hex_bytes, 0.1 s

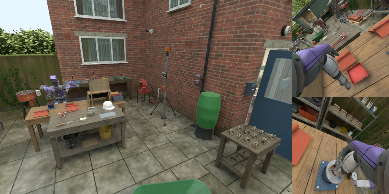R -2088 1122 2879, 0 100 1, -99 0 -12, 24, tips 15 27 124, 23 67 125, 6 66 125, -10 40 66. L -1779 1000 3089, 0 100 0, -41 0 91, 72, tips 15 12 123, 15 -106 124, 6 -44 74, -10 -40 66. Base. Camera 2097, 0 34 94, 100 -1 0

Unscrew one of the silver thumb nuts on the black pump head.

7FE7FD7FA8047FE879CE37FE7EC8018007E98008007E5801800800800800800800800800800405800800800800800800800800800800800800800800800
